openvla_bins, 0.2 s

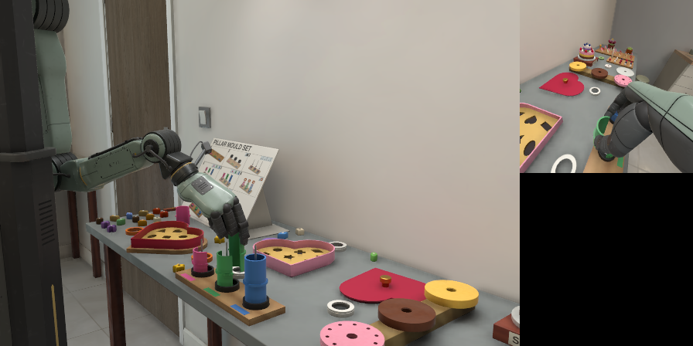R -56 141 1091, 33 85 41, 61 13 -78, 23, tips 19 27 148, 20 85 150, 8 53 80, -13 50 71. Base. Camera 1262, -1 -98 -17

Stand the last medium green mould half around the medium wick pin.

123 138 125 128 131 129 18 128 128 128 128 128 128 128 128 128 128 128 128 128 128 128
